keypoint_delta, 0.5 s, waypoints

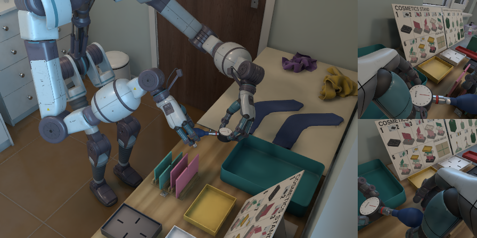R 50 898 970, 54 83 12, 11 7 -99, 58, tips 21 18 153, 33 96 155, 9 97 154. L 188 911 988, -59 76 -29, -42 3 91, 47, tips 19 -24 153, 30 -93 155, 6 -90 154. Camera 1769, 0 65 76, 100 0 0

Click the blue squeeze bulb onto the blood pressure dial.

R460485505511500481503493489t500501500i500499500m500500500 L500500500506499486494499514t503462489i499527493m500513496
